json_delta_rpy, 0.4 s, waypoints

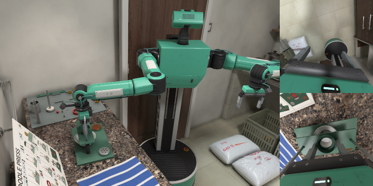R 531 -596 108, 0 0 -100, -95 -30 0, 67. L 448 317 188, 0 0 -100, 0 -100 0, 110. Base. Camera 1448 -392 814, -88 7 -47, 7 100 3

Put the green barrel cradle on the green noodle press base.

{"right": {"position": {"x": -0.2, "y": -0.3, "z": -8.7}, "grip": 0.51}, "left": {"position": {"x": -0.3, "y": 0.4, "z": 0.0}, "rotation": {"roll": 0.0, "pitch": -0.1, "yaw": 0.0}}}
